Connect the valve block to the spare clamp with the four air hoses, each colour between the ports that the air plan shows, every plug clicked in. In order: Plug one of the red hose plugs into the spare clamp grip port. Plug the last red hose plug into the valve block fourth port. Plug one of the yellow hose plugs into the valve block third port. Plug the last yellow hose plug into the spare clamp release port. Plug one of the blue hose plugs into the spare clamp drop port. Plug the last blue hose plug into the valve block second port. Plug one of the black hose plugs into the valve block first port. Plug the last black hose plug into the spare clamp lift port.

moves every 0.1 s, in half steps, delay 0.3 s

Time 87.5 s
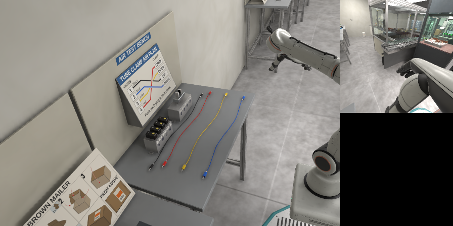C537 R621686573493587549599499517136t521485675i530648677m506649678r482650673l460647646e646653446

hold
Ri499500500m500497500
Ri497500500m500473498r500485502l500497502
Ri494500500m501438479r501441491l502469509
Ri493500499m502424446r502416458l509424494
Rm503445439r503430425l510414454
Rm502477457r502469435l506446436
Rm501495484r501494470l501486452
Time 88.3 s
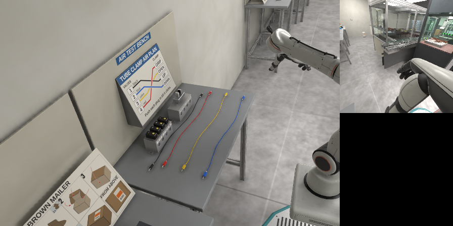C537 R621686573493587549599499517127t521485675i527648677m506616673r482626674l461638650e646653446

Rm500499491r501500496l500501479
Rm500500494r501500497l501500495
R500494500r501500497l501500497
R500482500r500500497l501500498e500484500
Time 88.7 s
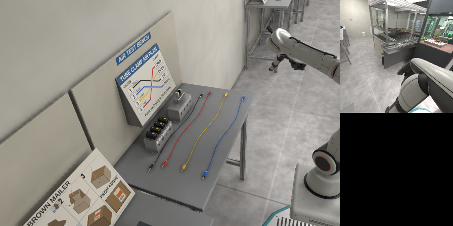C537 R621686573493587549599499517097t521484675i522643678m509562612r485557598l469554593e646653446

R500468500r500500498e500466500
R500456500l500501498e500458500
R500450500e498458502
R500450500e498458502
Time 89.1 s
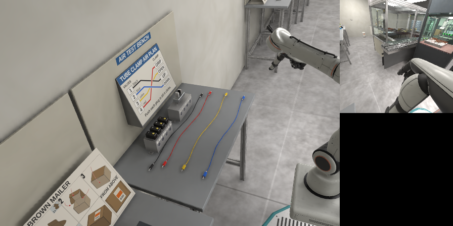C537 R621684573493587549599499517097t521484675i522643678m509562606r486556596l470554587e646652446

R500458500e500458500
R500462500e500458500
R500458500e500458500
R500456498e500458500
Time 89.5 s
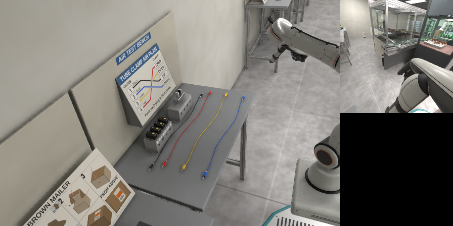C537 R621673573493587549599499517097t521484675i522643678m509562606r486557594l470555585e646643446

R500462498e502458500
R500472500e502458498
R500488500
R500496500
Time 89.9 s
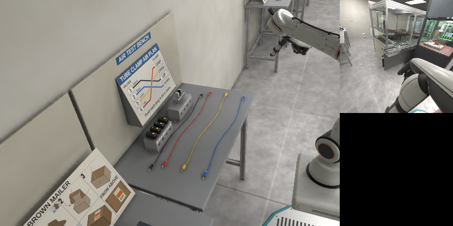C537 R621664573493587549599499517097t521484675i522643678m509562606r486557594l470555585e646633446

hold
hold
hold
hold
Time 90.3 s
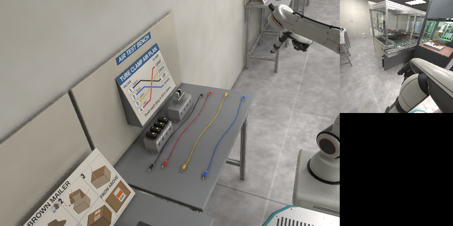C537 R621661573493587549599499517097t521484675i522643678m509562606r486557594l470555585e646628446

B504496500
B511489500
B519480500
B527472500
B534466500
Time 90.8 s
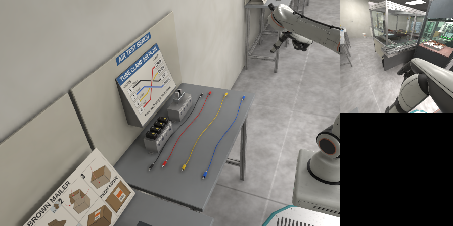C537 R621660573492587549599499517097t521484675i522643678m509562606r486557594l470555585e646628447

B539461500
B542457500
B544454500
B545453499
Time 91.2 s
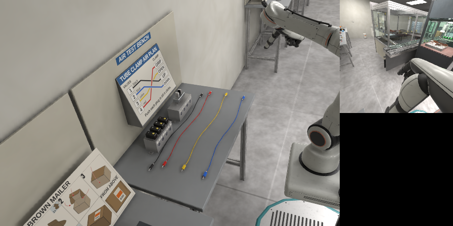C537 R615660588492587549599499517097t521484675i522643678m509562606r486557594l470555585e641628461

B544455499
B541458500
B537462500
B532468500
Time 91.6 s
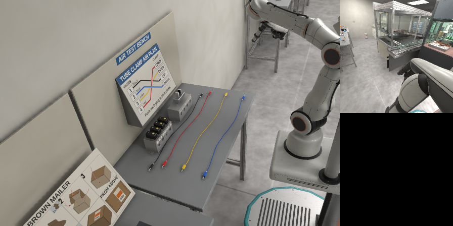C537 R606661614493587549599499517097t521484675i522643678m509562606r486557594l470555585e631628487

B524475500
B517483500
B508491500
hold
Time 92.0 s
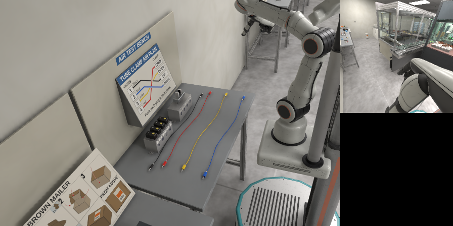C537 R597661636493587548599499517097t521484675i522643678m509562606r486557594l470555585e622628509

hold
hold
hold
R498502500i500501500
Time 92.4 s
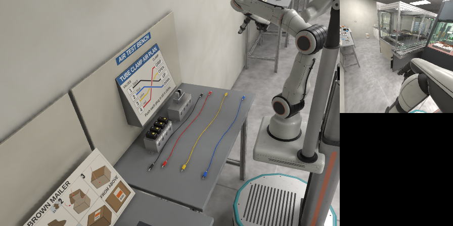C537 R595661642493587549599499516097t521484675i522643678m509562606r486557594l470555585e620628516

R489510496t500506501i500496500
R476520492500498500500t500511501i500490500
R457538485500496502500t500514501i500488500
R440556477498494502500t500513500i500489499
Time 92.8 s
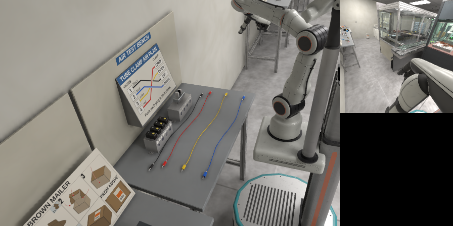C537 R595661642493587549599499517097t521484675i522643678m509562606r486557594l470555585e620628515

R432566470498494502500t499513500i499488500
R430570467498494502500t499513500i499488500
R429568463498492502500t500513500i500487499
R431568460496492503500t500511500i500488494
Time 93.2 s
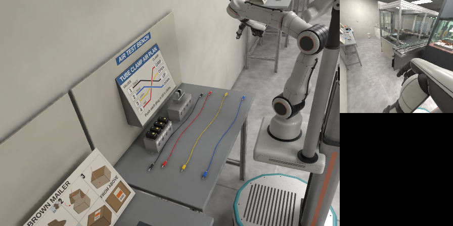C537 R586669639491587549598500519075t522500677i522630678m509562606r486557594l470555585e622628516

R433570458496494503500t501509498i501488486
R436570456496494503500t500509493i502488481
R437568451496492503500t501510485i502490486
R439570449496492503500t501508485i502490493
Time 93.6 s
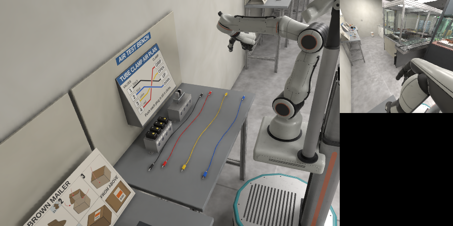C537 R570684631488587548597500523050t521515677i521612676m509562606r486557594l470555585e623628520

R441570447498494502500t500503491i501491498
R445570446498494502500t501506492
R446570442498492502500t501511495
R448570442496492501500t502511496
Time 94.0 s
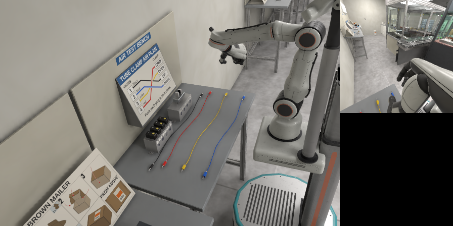C537 R556699621486587547596501527030t523528663i524598657m509562606r486557594l470555585e620627525

R452570439496492501500t501504500
R453570437498492502500t500500498i501494498m500500498r500501498l501500498
R457570436498494502500t500499499i500499500m500501500r500501500l501500500
R459570436498494500500t500501499i500499500m500501500
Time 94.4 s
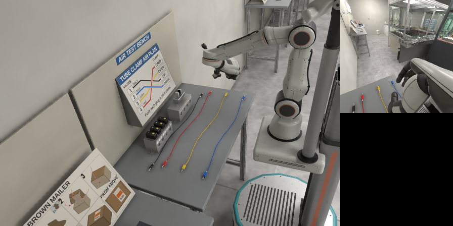C537 R544715609484587546595501531017t524539655i524592656m509562606r486557594l470555585e614626529

R464568437498492500500t501508498i501495498m500500498r499500498l500500498
R470564438500492500500t501503500i500501500m500500501r499500500l499500500
R478548453l500500501
R487532472498496500500t500498501m500500502
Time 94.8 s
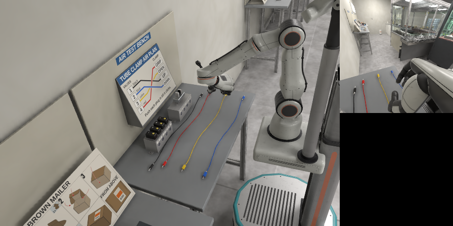C537 R534730595483587547594500535016t524539654i525590656m509562605r486557594l470555585e603627532

R496514488
R501504496496498503500
R502498500
hold
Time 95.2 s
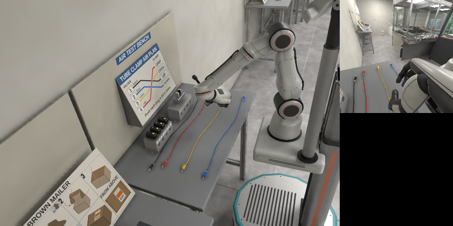C537 R528741585482586548592498538013t525542654i525591656m509562606r486557594l470555585e593628531

hold
hold
R499502516498506500500
R497508535496512501500
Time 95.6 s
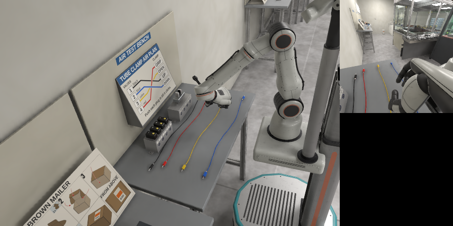C537 R528742584480586546592500539013t525542654i525591656m509562606r486557594l470555585e594628531

R495516559494520499500
R495522580492526499500
R495526594490532500500
R494528600490534502500
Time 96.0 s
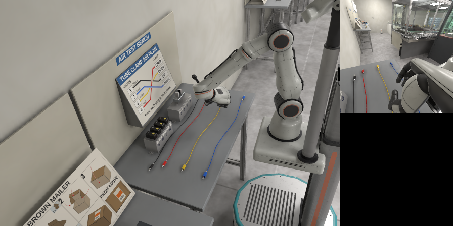C537 R528742588482587546594501535013t525542654i525591656m509562606r486557594l470555585e592629532

R494530602492534501500
R494530602492534499500
R494530604490534502500
R493530606490534502500
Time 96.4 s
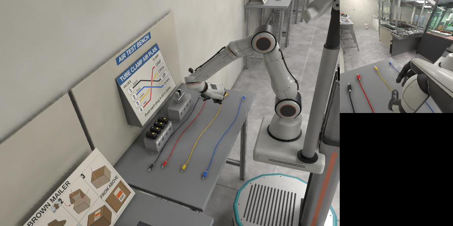C537 R527748607493591542599502512013t525542654i525591656m509562606r486557594l470555585e578634542

R495532608492536501500
R495532606492536501500
R495532598492534501500
R496532588494530501500
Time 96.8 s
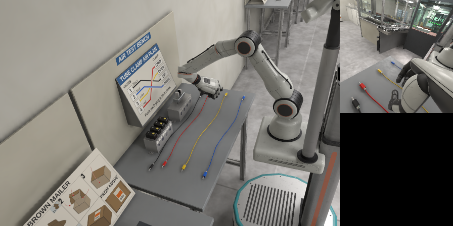C537 R526755630504594534599502485013t525542654i525591656m509562606r486557594l470555585e565645560

R495536572494530501500
R497544555492532503500
R497544533494526503500
R498536514498518502500
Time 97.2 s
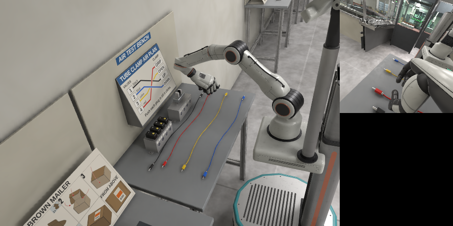C537 R525762651512596525591499459013t525542654i525591656m509562606r486557594l470555585e556666579

R498520500500510502500
hold
hold
hold
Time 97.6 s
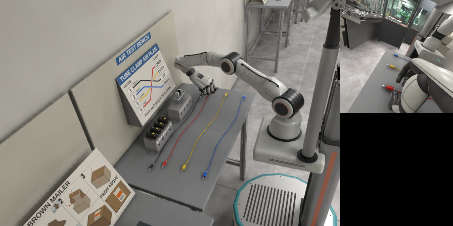C537 R525772659516597516581497441013t525542654i525591656m509562606r486557594l470555585e553686591

R500498498
hold
hold
R502496498
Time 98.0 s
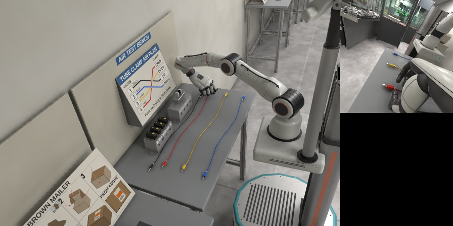C537 R525773658516597516580497440013t525542654i525591656m509562606r486557594l470555585e553687591

hold
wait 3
R504502499
R507506503
R507508503
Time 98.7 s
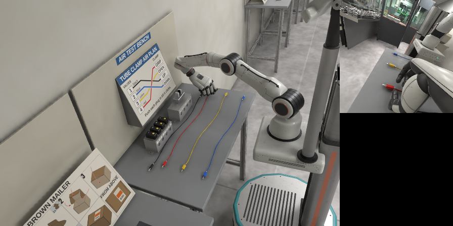C537 R525773658515597516580497440013t525542654i525591656m509562606r486557594l470555585e553686591

R505508503
R504508501
R504508501
R504508501
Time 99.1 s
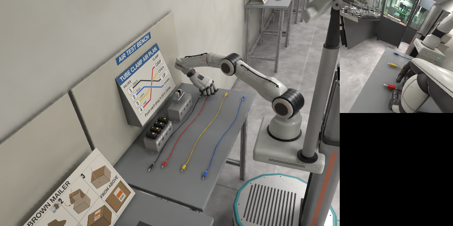C537 R525774659516597516580497440013t525542654i525591656m509562606r486557594l470555585e554687592

R504508499
R502510500
R502510500
R502510500
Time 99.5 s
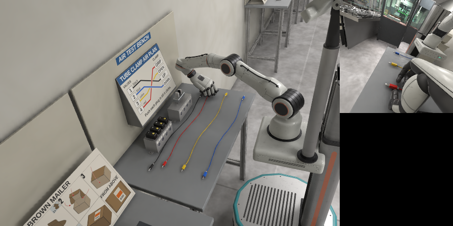C537 R526776660516597516580497440013t525542654i525591656m509562606r486557594l470555585e554688592

R502498498
Rt500499502
hold
hold
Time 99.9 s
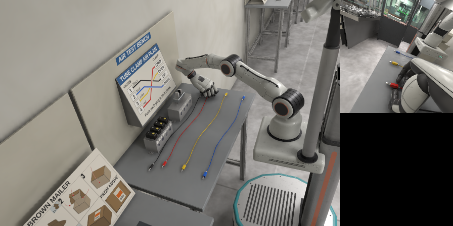C537 R526778660515597516580498440012t525543653i525591656m509562606r486557594l470555585e554689593

hold
Rt499500501
Rt500504500i500497500
Rt500505500i500496500
R504500497i500496501
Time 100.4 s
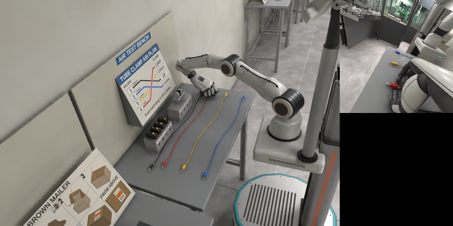C537 R526777660515597516580498440013t525542655i525591656m509562606r486557594l470555585e554689593

Ri500495500
Rt499502500i500495500
Rt500502500i501494500
Rt500503500i501495500
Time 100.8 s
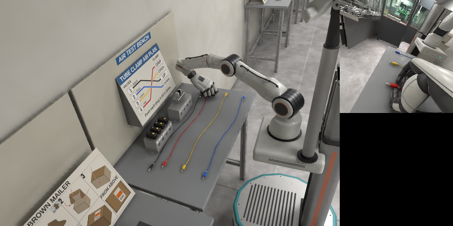C537 R526778660515597516580497440007t525546655i525588657m509562605r486557594l470555585e554689593

Rt500503500i501495500
Rt500504500i501494500
Rt500500499i500498499l500500499
Rt500502498i500497497m500500497r500500497l500500497
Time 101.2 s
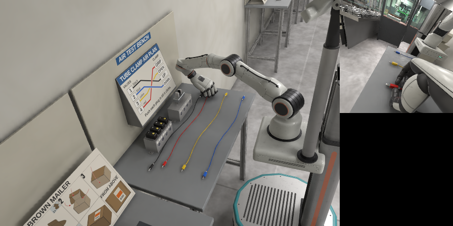C537 R526778660515597516580497440002t525549655i526582657m509562605r486557594l470555585e554689593

Rm500499495r500500496l501500496
Rt500505499i500496498r500500496l501501496
Rm500500495r500500496l501501496
Rr500501496
Rm500501497l500501497
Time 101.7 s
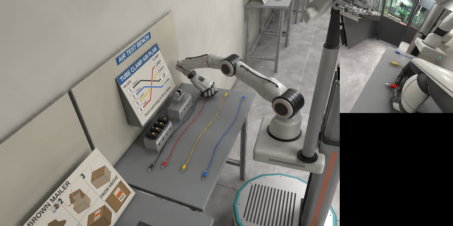C537 R526778660515597516580497440000t525549654i526579656m509562603r486557591l469556582e554689593

Rm500501497r500501497
R502494498m500501499r500501499
R502484500r500501500l501500501
R502472498502498500500m500500502r500500501
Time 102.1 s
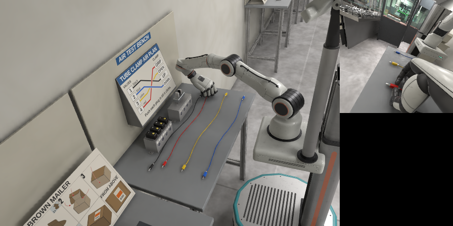C537 R526777660515597516580497440000t525550654i526579656m509562598r486557587l470557579e554689593

R500458488502494500500t501504499i501496499r500500501l501499501
R496448472500486500500t501504498i501495498m500500499r500501499l500500499
R493450455500474500500t500505498i501494498m500500496r500501497l500501497
R492460440500466500500t500506497i501493497r500501496
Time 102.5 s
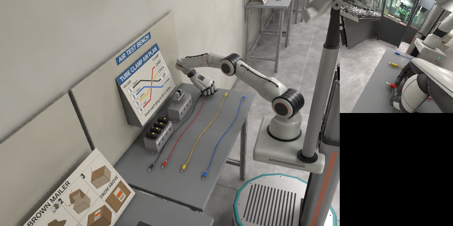C537 R526775660515597517580497440000t525551654i526579656m509562597r486558586l470557578e554687592

R489468433500462500500t500507497m500501496l501501497
R487474431500462500500t500508497i501492497r499501498
R487480431500462500500i502492496
R485484433500462500500t501509496i502491495
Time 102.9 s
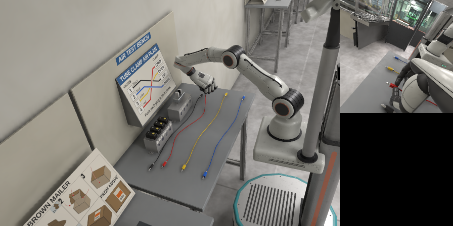C537 R524765652511597520590498456000t525551654i526578657m509562594r486559584l469558576e556670582

R483488432498462500500t501510496i502490495
R483492430498464500500t501510495
R483494432500464500500t501511495i502489494r500501499
R481496432500462500500
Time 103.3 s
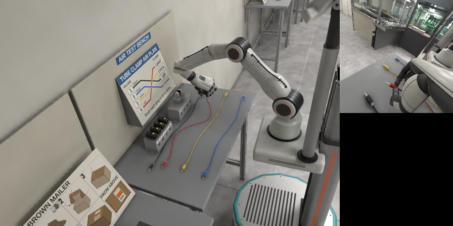C537 R521761637504597523599499484000t525551655i527578657m509563592r485560582l470559574e559655568

R481498434498462500500t501512494i502488493m500500499r500501498l500500499
R481498434498462500500
R481498434498462500500m500500498l500501499
R481500434498462502500
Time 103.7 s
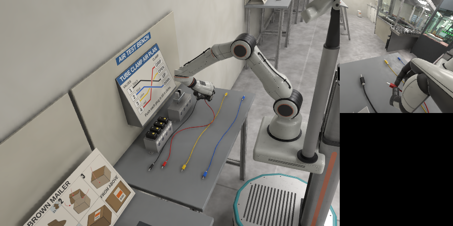C537 R516760624498597524600500510000t525551655i527578657m509563592r486560582l470559574e562646556

R479502434500462502500
R477502435500462500500
R476502439498464500500
R475506443498462502500
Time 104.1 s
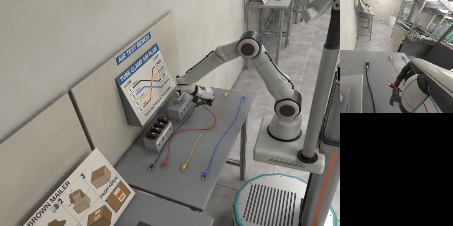C537 R510760608490597521591500542000t525551655i526578657m509563590r486561580l469559573e567640547

R474510452498460502500
R474514464498462502500
R475520484498464502500
R478522500498466502500
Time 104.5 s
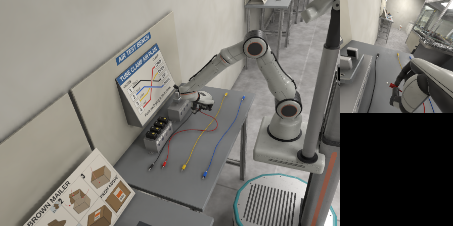C537 R505761596485597518577500563000t525551655i526578657m509563590r486561580l469560573e571637539

R483518507498474502500
R491510508498482502500
R497504507
hold
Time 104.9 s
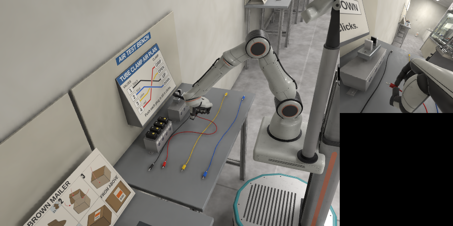C537 R498766589479597512554501584000t525551655i526578657m509563590r486561580l469560573e572636537

Rt501510495i502490494m500501499r500501499l500500499
Rt500507497i501494497
R502498500t501506497
hold
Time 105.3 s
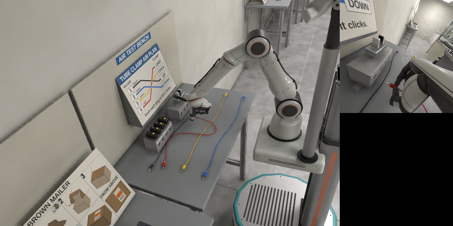C537 R496768590478597510547502588000t525551655i526578657m509564589r486561580l469560573e572636538

R504498501
hold
hold
hold
R493498505
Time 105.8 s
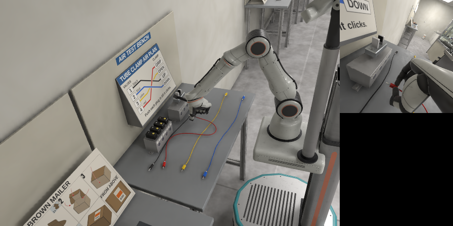C537 R496768590478597510547502588000t525551655i526578657m509564589r486561579l468560572e573636538

R482496511
R470496517
R463496520
R463496520
